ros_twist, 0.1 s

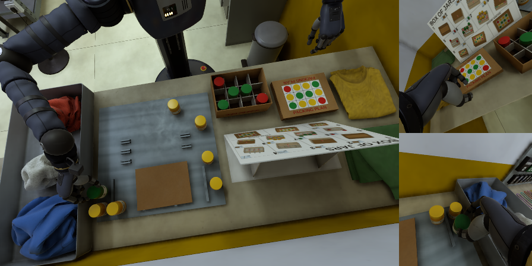R 555 -566 96, 32 13 -94, 45 -89 3, 23, tips 15 19 124, 15 71 125, 7 44 66, -10 40 58, -21 39 53. L 473 377 153, 0 0 -100, -94 33 0, 13, tips 15 -27 124, 15 -66 125, 7 -44 74, -10 -40 66, -22 -39 59. Base. Camera 729 -193 733, -27 8 -96, 47 88 -6

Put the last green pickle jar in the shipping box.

right_twist: {linear: {x: -0.022, y: 0.126, z: 0.165}, angular: {x: 0.00, y: 0.00, z: 0.49}}
right_gripper: {position: 0.008}
right_thumb: {thumb_x: 0.000, thumb_y: 0.000, thumb_z: 0.000}
right_index: {index_x: 0.000, index_y: 0.000, index_z: 0.000}
right_middle: {middle_x: 0.000, middle_y: 0.000, middle_z: 0.000}
right_ring: {ring_x: 0.000, ring_y: 0.000, ring_z: 0.000}
right_little: {little_x: 0.000, little_y: 0.000, little_z: 0.000}
left_twist: {linear: {x: 0.000, y: 0.000, z: 0.000}, angular: {x: 0.00, y: 0.00, z: 0.00}}
left_gripper: {position: 0.013}
left_thumb: {thumb_x: 0.000, thumb_y: 0.000, thumb_z: 0.000}
left_index: {index_x: 0.000, index_y: 0.000, index_z: 0.000}
left_middle: {middle_x: 0.000, middle_y: 0.000, middle_z: 0.000}
left_ring: {ring_x: 0.000, ring_y: 0.000, ring_z: 0.000}
left_little: {little_x: 0.000, little_y: 0.000, little_z: 0.000}
cmd_vel: {linear: {x: 0.000, y: 0.000}, angular: {z: 0.00}}
